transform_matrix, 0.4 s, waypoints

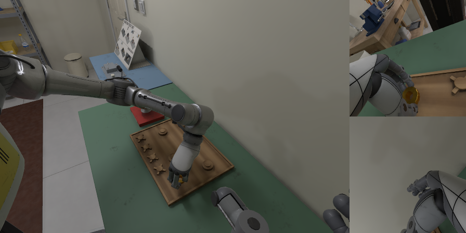R 536 -234 507, 14 99 -3, 94 -14 -31, 104, tips 9 -10 133, 25 112 135, 7 113 135, -11 113 131. L 521 86 60, 0 0 -100, 69 73 0, 32, tips 14 -25 134, 26 -72 135, 6 -74 135, -11 -46 60. Base. Camera 428 -276 654, 17 75 -64, 97 -25 -3
right matrix: 0.310 0.941 0.139 0.536 -0.017 -0.140 0.990 -0.234 0.951 -0.309 -0.027 0.507; gripper: 0.104; thumb: 0.009 -0.010 0.133; index: 0.025 0.112 0.135; middle: 0.007 0.113 0.135; ring: -0.011 0.113 0.131
left matrix: -0.727 0.686 0.001 0.521 0.686 0.727 0.003 0.086 0.002 0.003 -1.000 0.060; gripper: 0.032; thumb: 0.014 -0.025 0.134; index: 0.026 -0.072 0.135; middle: 0.006 -0.074 0.135; ring: -0.011 -0.046 0.060
base: 0.000 0.000 0.000

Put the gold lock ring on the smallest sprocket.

right matrix: 0.308 0.941 0.139 0.536 -0.016 -0.141 0.990 -0.234 0.951 -0.307 -0.028 0.507
left matrix: -0.754 0.633 0.173 0.514 0.639 0.769 -0.028 0.136 -0.151 0.090 -0.984 0.109; gripper: 0.018; thumb: 0.014 -0.040 0.131; index: 0.025 -0.064 0.133; middle: 0.006 -0.068 0.133
